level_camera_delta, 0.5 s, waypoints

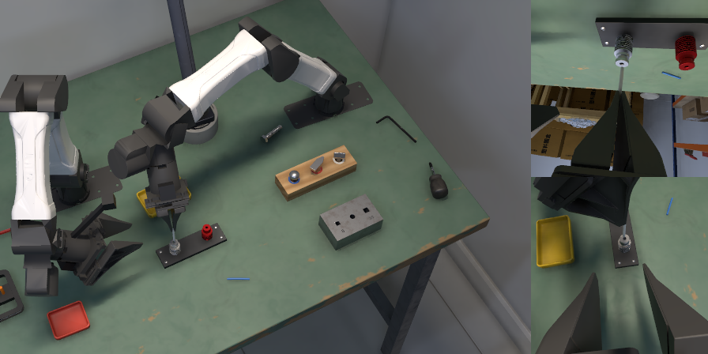R -213 1471 836, 70 66 28, 47 -13 -87, 50. L -138 1486 867, 17 78 -60, 97 -2 24, 3. Camera 1582, 2 83 55, 100 -3 0

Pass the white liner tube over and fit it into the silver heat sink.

R500500500500500500500 L500503501500500501497
